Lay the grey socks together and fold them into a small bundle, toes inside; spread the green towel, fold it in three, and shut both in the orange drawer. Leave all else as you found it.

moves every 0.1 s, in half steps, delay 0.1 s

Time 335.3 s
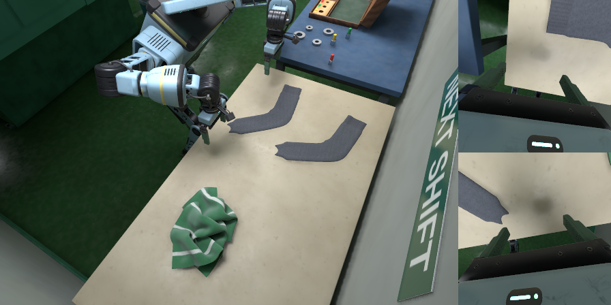C555 R480710418500600500451500413110e403649426 L541711511500600501451501413110e557667586

hold
E510497
E534490
E568480
E599470
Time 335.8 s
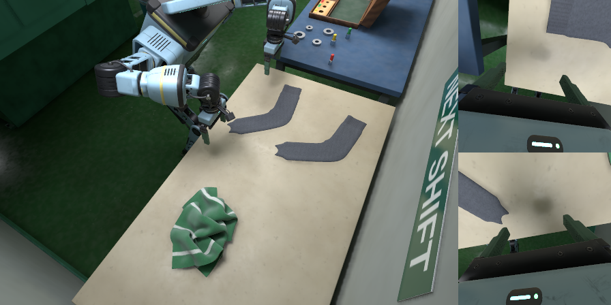C555 R480710418500600500451500413110e403649426 L541711511500600501451501413110e557667586

E619465
E620464
E604469
E572478
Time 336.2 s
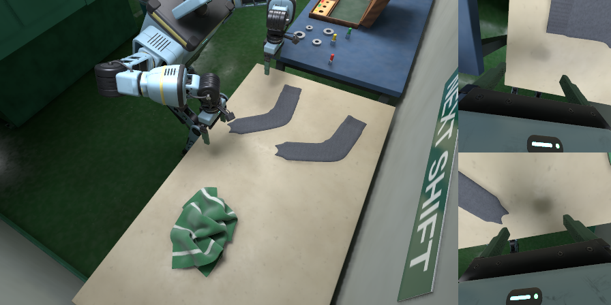C555 R480710418500600500451500413110e403649426 L541711511500600501451500413110e557667586

hold
hold
hold
hold
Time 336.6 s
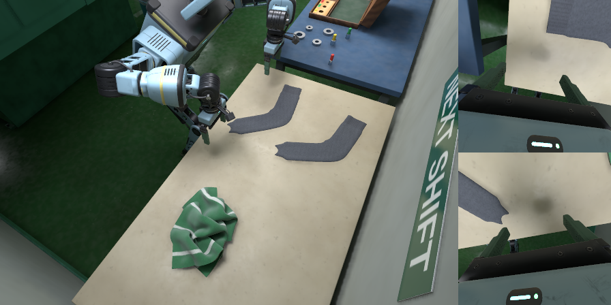C555 R480710418500600500451500413110e403649426 L541711511500600501451500413110e557667586

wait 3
R500496500 L500496500
R500484500e499482503 L500484500e502512495
R500468500e498462505 L500468500e501512493
R500456500e499450507 L500456500e498498492
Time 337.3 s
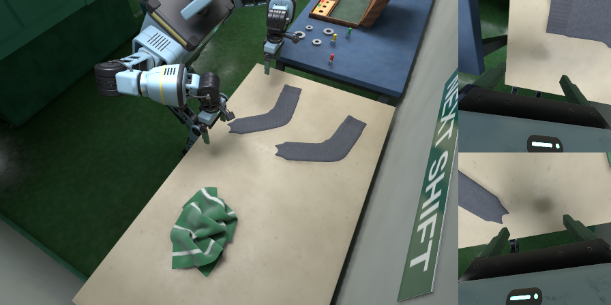C555 R480708418500600500451500413110e403648426 L541710511500600501451500413110e557668585

R498448501e498448508 L500448500499500498500e495488491
R500444500499500498500e498448508 L500446500e493482492
R500452500e499452507 L500454500e494478494
R500460500e500458504 L500460500e494478494
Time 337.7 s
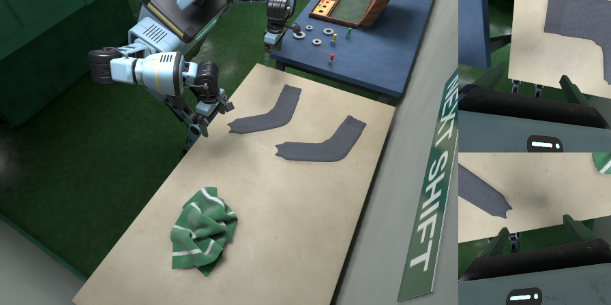C555 R479697418500600500451500413110e403637428 L541698511500600500451500413110e556666584

R500462500e502458503 L500460500e493478495
R500456500e503454505 L500456500e493474495
R500458500e503456505 L501460502e493476495
R500462500e502460503 L500462500e493478495
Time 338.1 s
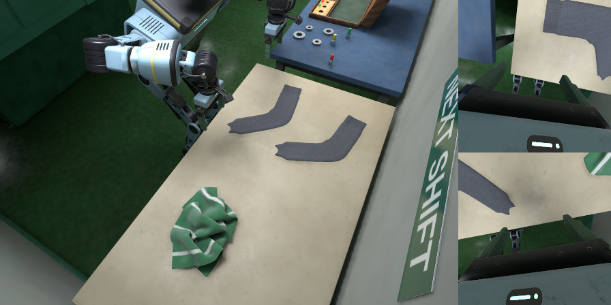C555 R479688418501600500451500413110e403627429 L541689511500600500451500413110e554660583

R502464499e504460503 L500464500e492478493
R502464499e504458503 L500464500e492480493
R500472500501500502500e504458503 L500472500e492486493
R500486500e504470500 L500488500501500502500e492498493
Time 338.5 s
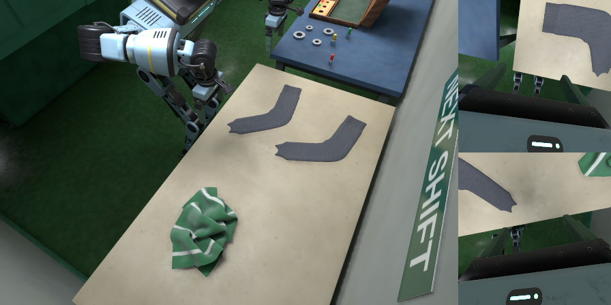C555 R480680418501600500451500413110e403618430 L541681511500600500451500413110e553656581

R500498500e503490498 Le495506496
hold
L500500500
hold
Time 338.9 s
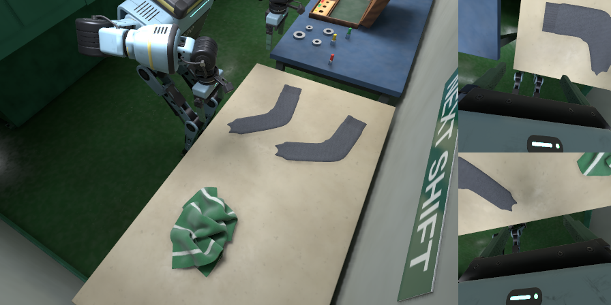C555 R480678418499600500451500413110e404615429 L541680511499600501451500413110e552656581

hold
hold
R498500497
R494498494500502500500
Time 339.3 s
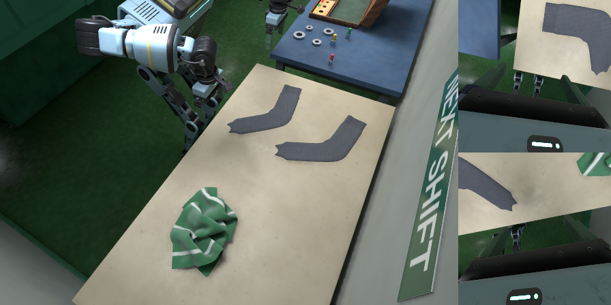C555 R480678418500600500451500413110e404615430 L541680511499600500451500413110e552656581

R487496489499504498500
R482496485499506498500
R478498480499508498500e479504503
R474496478499510498500e475502505
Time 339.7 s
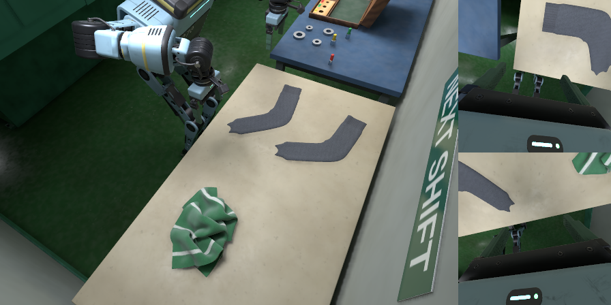C555 R477677415501600500448500414110e401616429 L541680511500600500451500413110e552656581

R470496475500512496500e470508503
R467498473500512496500e464514502
R464502472500514496500e463518500
R461506471500514496500e462520501
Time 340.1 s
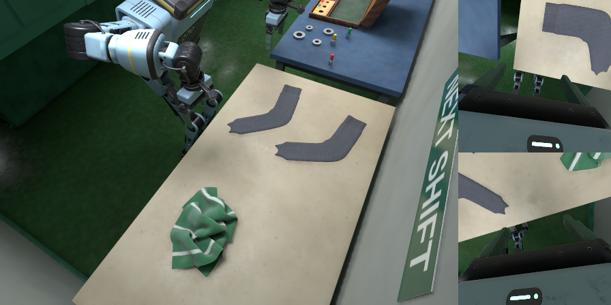C555 R470677410504600500441502419110e395618430 L541680511499600500451500413110e552656581

R459508472502514495500e460524502
R461512476504514495500e462528501
R462516478504514495500e462536498
R466522480504514495500e462542498
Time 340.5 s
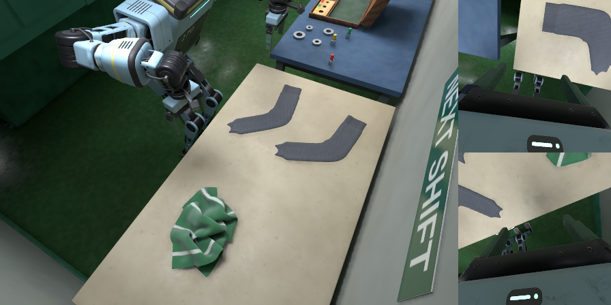C555 R462679404508600501433506426110e386623430 L541680511500600500451500413110e552656581

R469528485506514494500e467544498
R475530489506512494500e471546498
R482534492508510493500e479548496
R489538497508506493500e481556495
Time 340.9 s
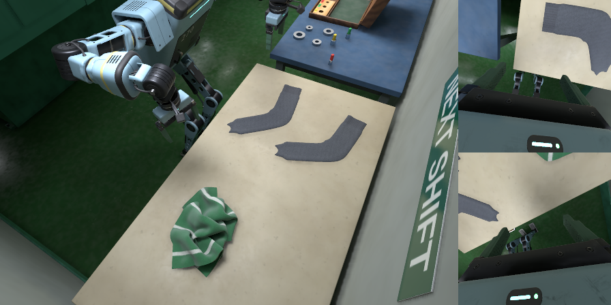C555 R456685401513599504427512433110e379633429 L541680511500600500451500413110e552656581

R499538503508504493500e491558491
R508538507509504495500e501554490
R518540511509502495500e509554488
R525538516507498496500e515556485
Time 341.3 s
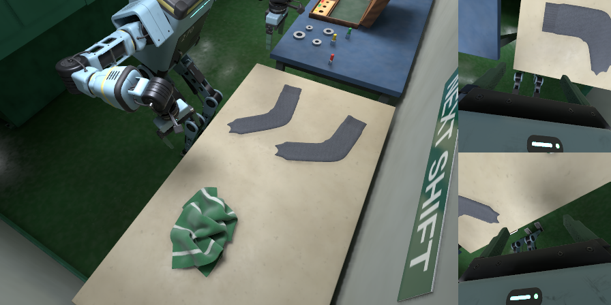C555 R456694402517598511425520437110e376644428 L541680511499600500451500413110e552656581

R530534517505496497500
R532536521507494501500
R536532523505492502500e532542484
R540528526504490503500e533530486
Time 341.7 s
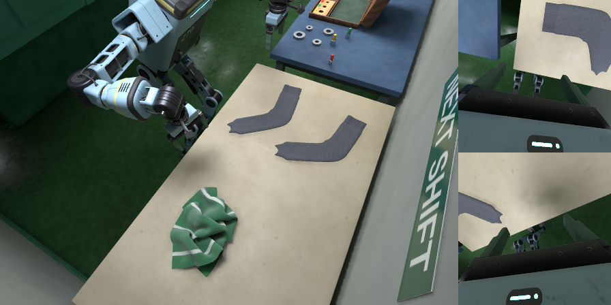C555 R463702406518597516428524435110e380656425 L541680511500600500451500413110e552656581

R541520525502488503500e542526486
R542518527500486504500e541522486
R544512526497486504500e542514488
R543506524496488505500e546508488
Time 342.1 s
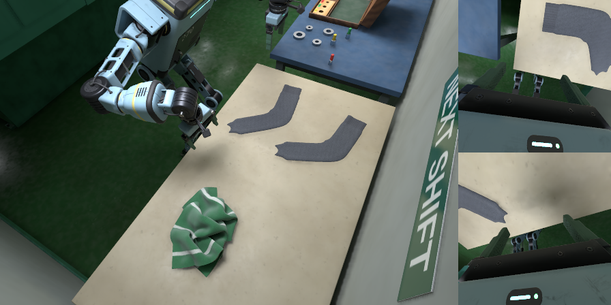C555 R472706412514597518434523429110e389662422 L541680511500600500451500413110e552656581

R540504523494488506500e549502489
R539502521493486504500e545500491
R538496518493486504500e543496492
R534494515491488505500e542492493
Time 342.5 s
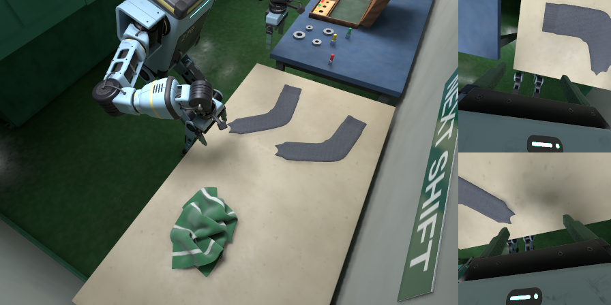C555 R480706416509598515440517422110e399663420 L541680511500600500451500413110e552656581

R530492513490490506500e538488495
R527490512490490506500e537484496
R524490510491492505500e530486497
R521490509490492503500e529488498
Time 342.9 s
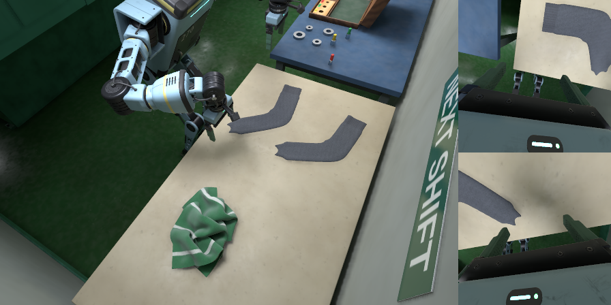C555 R487705419503600508446509416110e408660419 L541680511500600500451500413110e552656581

R517490506492494502500e522490499
R515490506492494502500e518490499
R511492503493496504500e518488499
R508494502495496503500e513490499
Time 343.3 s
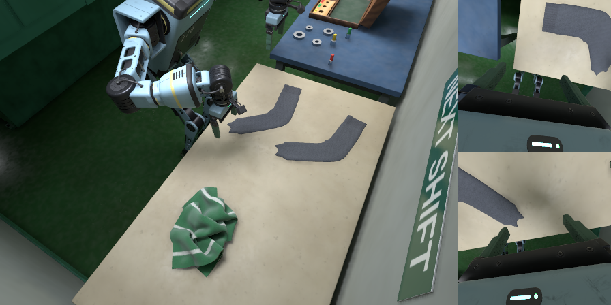C555 R490703420501600502450502413110e413658418 L541680511500600500451500413110e552656581

R507494501e504492500
hold
hold
hold
R500500500498500501500 B501499500
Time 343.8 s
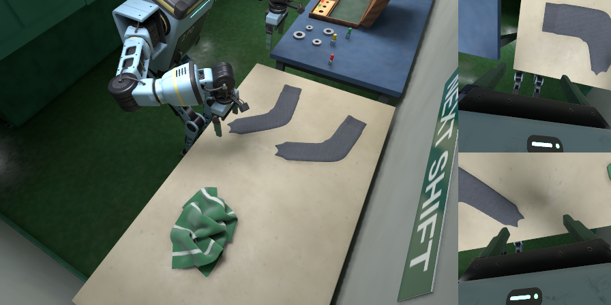C555 R491702421500600501451501413110e415656418 L541680511500600500451500413110e552656581

B505495500
B510490500
B515484499
B520479499
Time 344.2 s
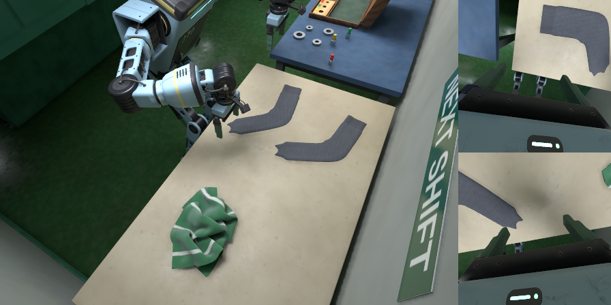C555 R492701417500600499451499413110e416656416 L542679508500600500451500413110e553656578

B524474499
B527470499
B530467498
B533466498
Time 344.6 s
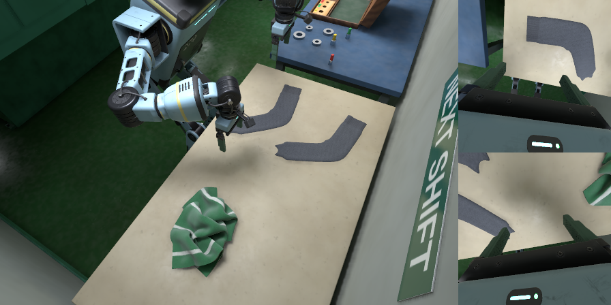C555 R496702401500600500451500413110e419656402 L545680492500600500451500413110e556656563

B534464498
B535464499
B534464499
B533465498
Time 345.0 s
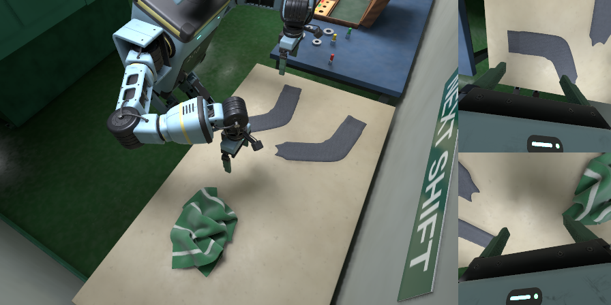C555 R500702380500600500450500413110e423656381 L550680470500600500450500413110e561656542

B531467498
B529470499
B525473499
B521477499
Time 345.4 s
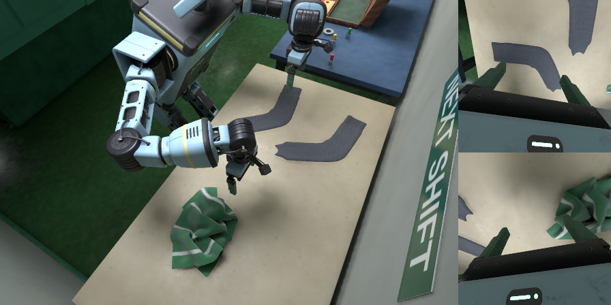C555 R504702361500600500450500413110e427656362 L555680451500600501450500413110e566656523

B517482499
B512487499
B507493500
hold
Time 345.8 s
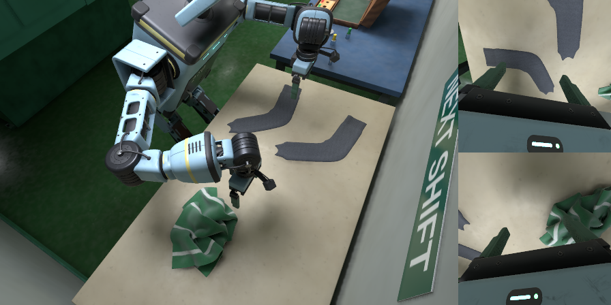C555 R506702351500600500450500414110e429656351 L557680441499600501450500414110e569656511

hold
hold
hold
hold
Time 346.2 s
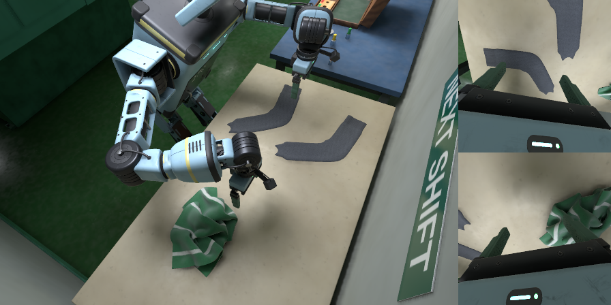C555 R506702352500600500450500414110e430656350 L557680441500600500450500413110e569656511

R522512534500520500460 L541526499498502497460e511482526
R544522572500542500460 L584550502496506493460e518464552
R556528588500550500460 L609560504493506492460e516474548
R554528585500550500460 L608560502492506491460e511504531
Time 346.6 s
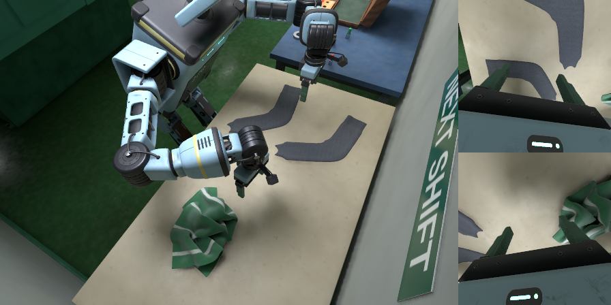C555 R512705361500600500434500425087e435657351 L568687441503600499448500415087e571653515

R550528582502548499465 L604560500492506491465e508522521
R551528584502548499500 L604560500492506491500e505526513
R552526586502550499500 L605560502494506490500e502526511
R552528586500550500500 L606562503494506490500e500532500
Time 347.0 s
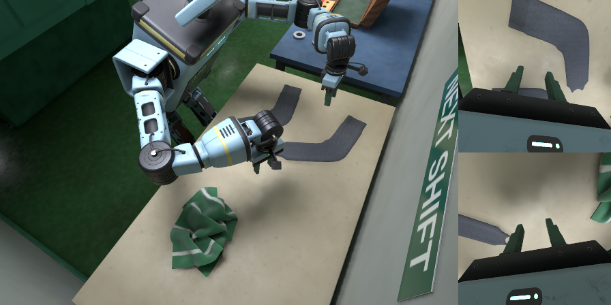C555 R523711379500600500411500454045e449660353 L590699441508599493444499417045e573655520

R553526583500550500500 L606562503494506490500e497532495
R553526583502550499500 L605560502494506490500
R551526584501550497500 L605562502494506490500
R547526577500546500500 L595560500495506491500
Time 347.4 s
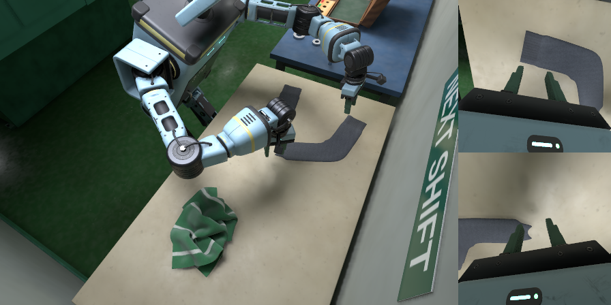C555 R534717398500600500401500489045e465663359 L612712442514598489440499420045e572661519

R530516547500528500500 L561536502498504492500
R510506517
R498500501501502497500
hold
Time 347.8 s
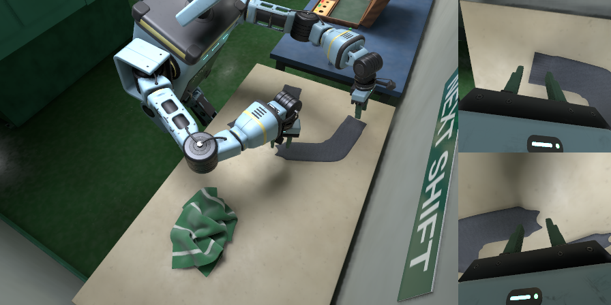C555 R539719406500600500400500507045e475666365 L623719442517598487438500421045e570664513

hold
hold
hold
R508530507 L502532496498500501500
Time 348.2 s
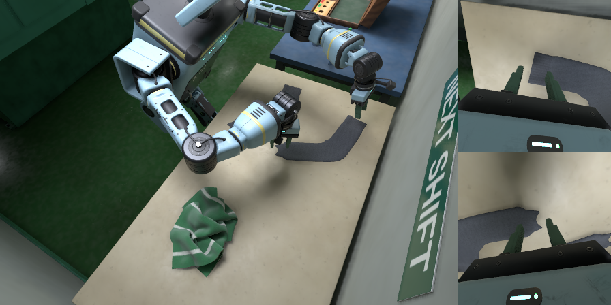C555 R539720406500600500400500507045e474667364 L623719442518597487438501421045e570665513

R516558512e515522514 L505562493
R512564509 L503566494
R505544501500500500500 L501544497
R498524501 L498524501
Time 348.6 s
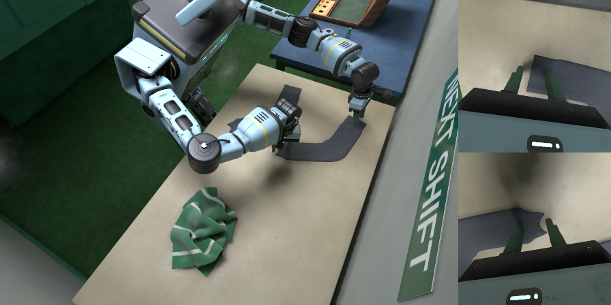C555 R542730408500600500400500507045e476670366 L624729441517597486438500421045e568669510

R497516499 L498516501
hold
R497516499 L500516500
R499516498500500504460 L500516500503500501460
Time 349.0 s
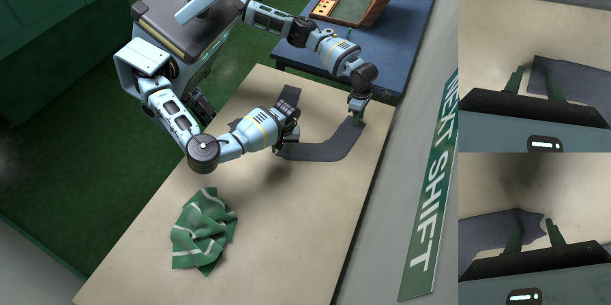C555 R542730408502600500400502507045e476671366 L623729441518597485438499421045e568670510

R504514500500500504460 L497514495503500501460
R509512499500500504460 L495512491503500501461
R511512498 L493512492
R510510497 L493510492
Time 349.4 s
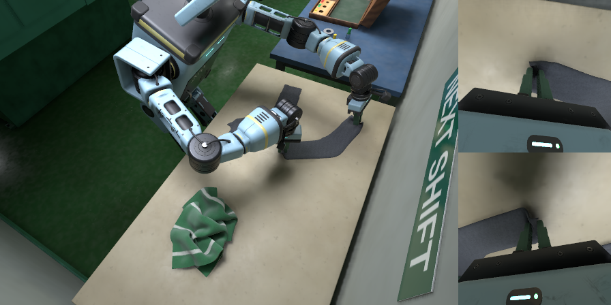C555 R544730408502600500400502507005e477671367 L622729439517597485438498421004e567670509

R512508497 L492508491
R514506496 L491508489
R510506497
hold
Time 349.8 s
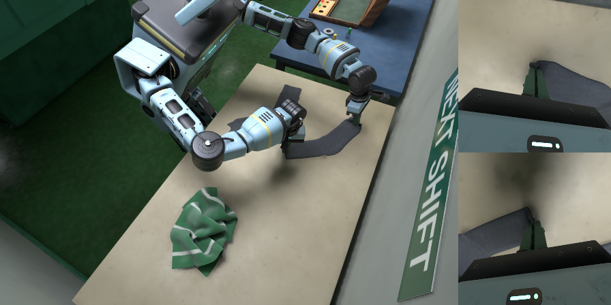C555 R546730408501600500400501507003e479671369 L621729437517597485438499421002e567670508

hold
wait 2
R502474499 L496476498
R503442501 L495442499
R498422504500498500500e504458495 L489420504
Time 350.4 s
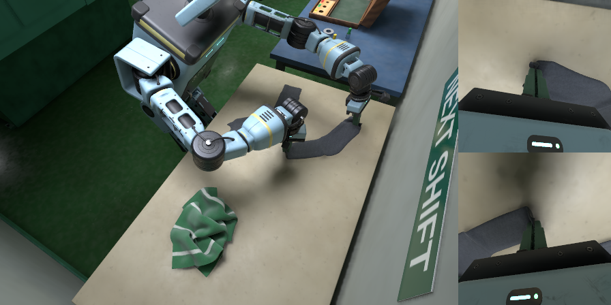C555 R547726407500600500400500507003e480670369 L620726437517597486438499421002e567669508

R484424509501496502500e498458492 L475422517502496503500e519460537
R469434514501492502500 L457434534504492507500
R453448515500488500500 L441450550505490509500
R445460520500486500500 L430462559504488511500
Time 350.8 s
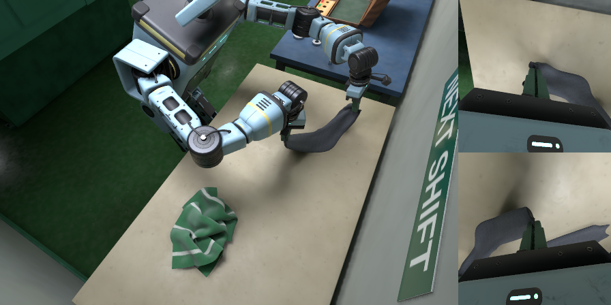C555 R542711410500600500400500503003e479663367 L613711442515598488441499419002e571662516

R440464523501486502500 L425466562505486513500
R439468522499486503500 L423468563507486512500
R439468522498486501500 L424470565507486512500e509490559
R439468522500486500500 L424470565507486512500e506486559
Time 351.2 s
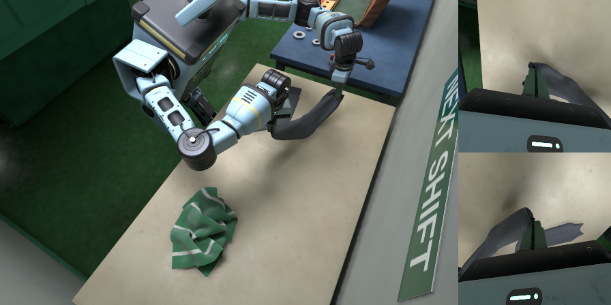C555 R529703414500600500400500492003e473660363 L597703455509599492450498414002e575661532

R439468522501486502500 L423470563507486512500
R440468521501486502500 L423470563509486511500
R445470520501488502500e483478491 L428470560509486511500e500482544
R466482513501492502500 L455482538e500482528
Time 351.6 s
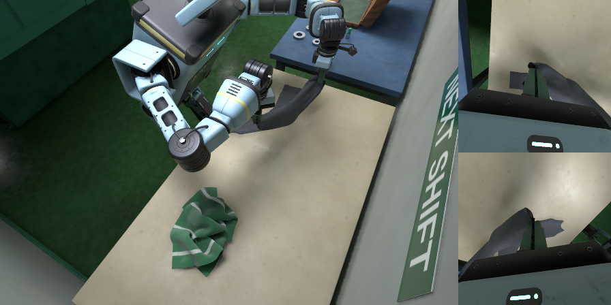C555 R516696419500600500402500482003e469656360 L581696468502600498459499409002e576659544

R487494505 L483494514502496503500
hold
hold
hold
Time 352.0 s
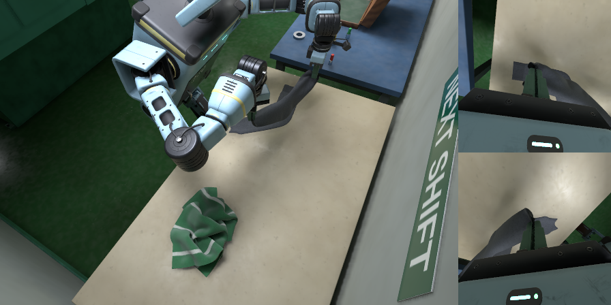C555 R513694420500600500402500480003e467654359 L578695472500600500461500408002e576657548

hold
hold
hold
hold
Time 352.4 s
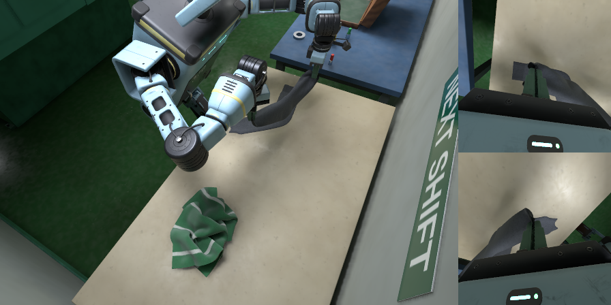C555 R513694420500600500402500480003e467654359 L578695472500600500461500408002e576657548

R495532507 L494532506
R489564513497500499500 L488562511
R484576521 L483574519
R479568528 L480566525
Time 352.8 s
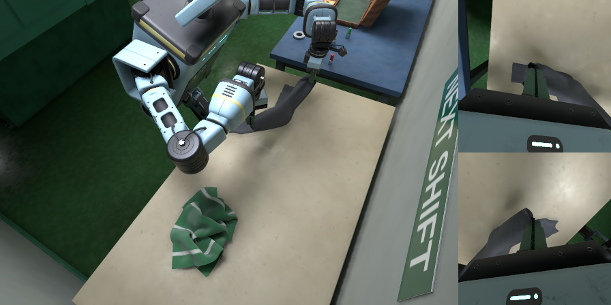C555 R511703422500600499402500480003e467658359 L576703473500600500461500408002e575660549

R472558535 L472560532
R467550540 L467552540
R466548541 L465548543e490514543
R468546541 L467546542
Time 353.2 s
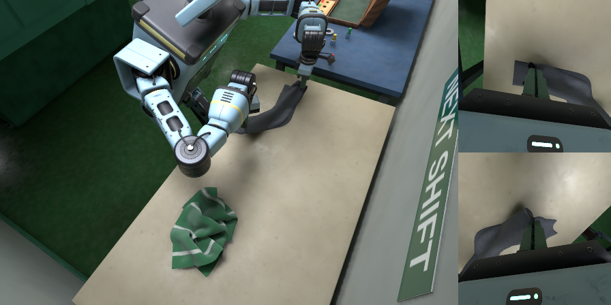C555 R505715429500600499402500480003e469666361 L570716481500600499461500408002e574667557

R471544538 L470542536
R472540532 L474540531
R478536526 L478536526
R484532521e509516508 L484532521
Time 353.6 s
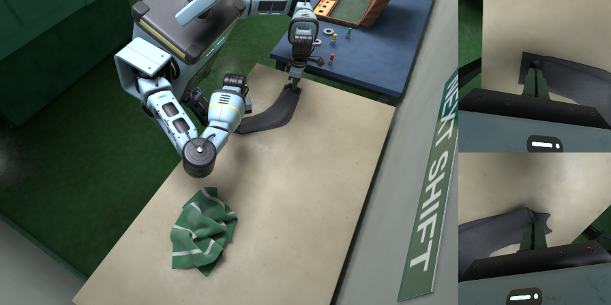C555 R499725437500600499402500480003e473673364 L563725488500600499461499408002e572670565

R491518512e505508504 L491518512
L498506504
R500500500
hold
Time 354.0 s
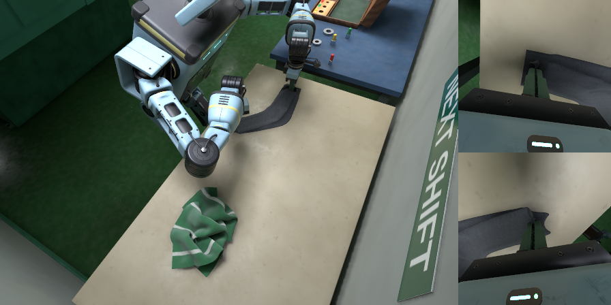C555 R497728439500600499402500480003e474675366 L562728491500600499461499408002e570672568

hold
R497500499500500500540 L501500502502500499540
R495500499500500500540 L501500506502500499540
R489498497500500504540 L504498511500500500540
R484492496500500512538 L507492517500498500540
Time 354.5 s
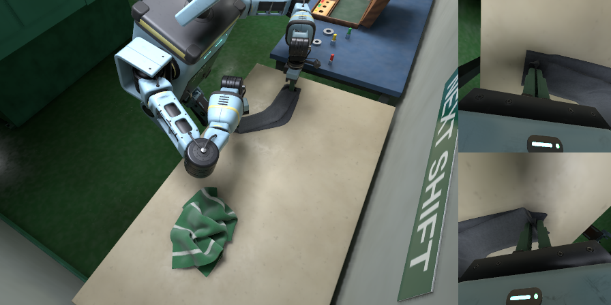C555 R497728439500600499402500480020e474675366 L562728491500600500461500408002e570672568

R484472496499500514500 L507472517500498500540
R489452497501500513500 L506448515500500500540
R495448499507500505500 L513432530500500500533
R500456500515500498500 L522428550
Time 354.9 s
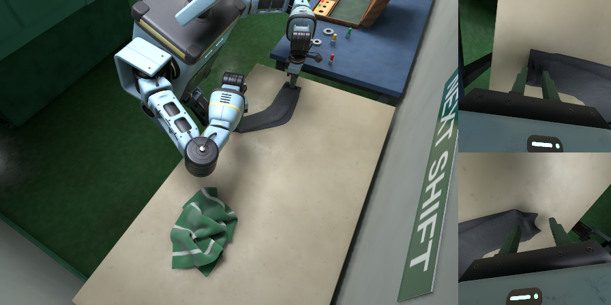C555 R494722438491600499402491480058e474672365 L563722494500600500462500408036e570669572

R503474501525500495500 L531436574
R505492501530500492500 L538446589
R504500502530502485500 L539452591
R504500502527502480500 L534458579503500501500
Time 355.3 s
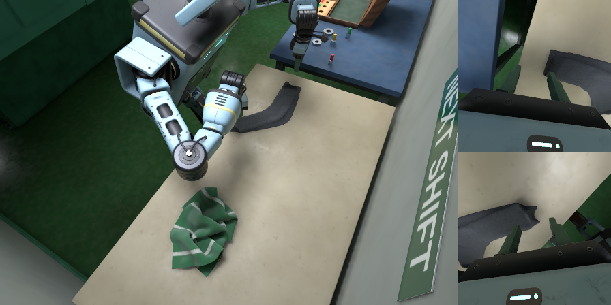C555 R494716438495599516402498479058e465672360 L570708509500600500462500408054e564662586

R503500501517502486500 L521474548
hold
hold
hold
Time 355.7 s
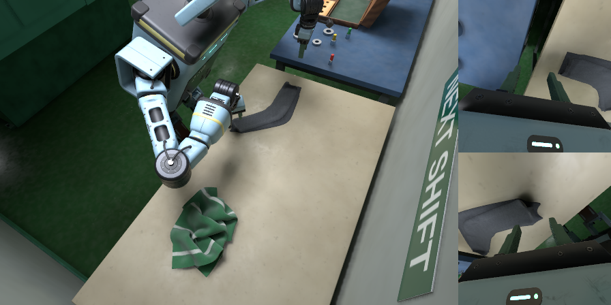C555 R495716439504596529402510481058e455674356 L574702520500600500462500408054e558659595

R503520505494500506500 L500500500
R507538512490500510500e546512520
R510546513490500506500 Le499492503
R508544509492500498500
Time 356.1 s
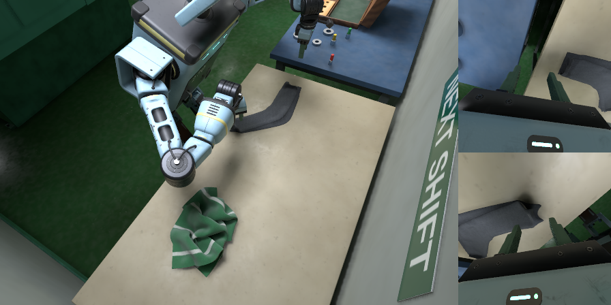C555 R495720440501597525402506481058e459676358 L574702520500600501462501408054e558659594

R502540503495500491500
R498534501499502491500
R500518500
R500506500499500498500
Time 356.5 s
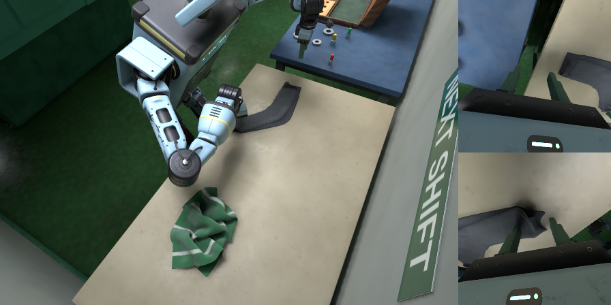C555 R496729441504598522402509481057e460680360 L574702520500600501462501408054e558658594

hold
hold
R508508502502500499460
R516508504502500499460
